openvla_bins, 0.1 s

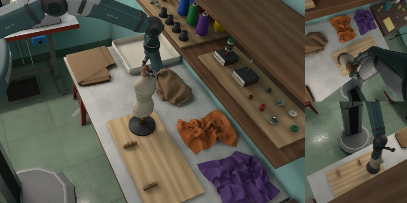R -25 -148 1357, -47 21 86, 52 85 8, 21, tips 13 28 124, 24 64 125, 7 64 125. Camera 1317, 7 -68 -73

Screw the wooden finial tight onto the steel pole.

127 128 128 126 154 157 16 129 129 127 128 128 128 128 128 128
